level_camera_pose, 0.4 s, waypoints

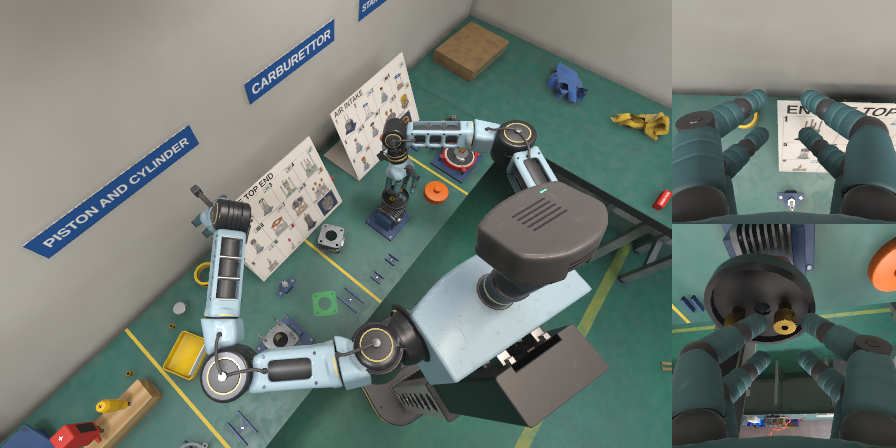R 221 947 583, 26 92 -30, 75 1 66, 26, tips 19 -21 131, 19 21 131, -19 21 131, -19 -21 131. L -328 804 421, -49 77 41, 64 0 77, 26, tips 18 21 131, 19 -21 131, -19 -22 131, -19 21 131. Base. Camera 1144, 0 90 44, 100 0 0
R555737396526592470575501566026t500500500i500500500m500500500r500500500 L418701355451577541564500577026t500500500i500500500m500500500r500500500 B500500500

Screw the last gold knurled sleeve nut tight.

R556737399538592508479500598026i500501500 L418701355451577541564500577025i500499500
